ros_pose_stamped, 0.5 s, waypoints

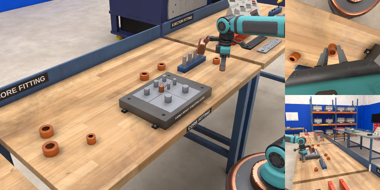R 476 -99 934, 0 -1 -100, -48 88 0, 28. Camera -150 1231 1619, 57 -64 -51, -75 -66 -2
pose: {position: {x: 0.4758, y: -0.0990, z: 0.9340}, orientation: {x: 0.250, y: -0.968, z: 0.002, w: 0.002}}
gripper: {position: 0.0282}

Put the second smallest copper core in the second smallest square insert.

pose: {position: {x: 0.5424, y: 0.1020, z: 0.9745}, orientation: {x: 0.249, y: -0.968, z: -0.001, w: -0.001}}
gripper: {position: 0.0183}
